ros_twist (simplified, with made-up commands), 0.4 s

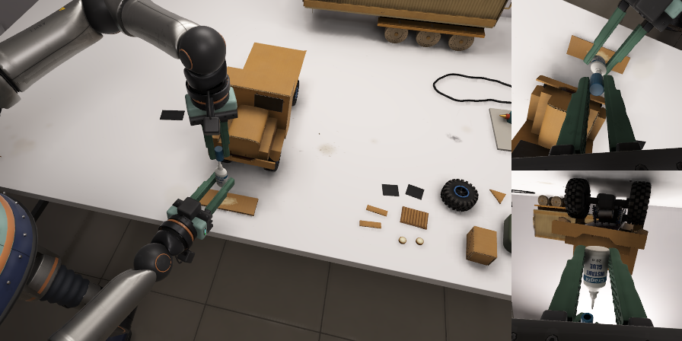R 446 341 104, 25 96 -14, -97 25 1, 26. L 450 339 205, 0 0 -100, -90 -44 0, 15. Camera 648 -109 779, -16 58 -80, 97 24 -2

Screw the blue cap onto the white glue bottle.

right_twist: {linear: {x: 0.000, y: 0.000, z: 0.000}, angular: {x: 0.00, y: 0.00, z: 0.00}}
right_gripper: {position: 0.020}
left_twist: {linear: {x: -0.004, y: 0.001, z: -0.002}, angular: {x: -0.01, y: 0.00, z: 0.00}}
left_gripper: {position: 0.000}
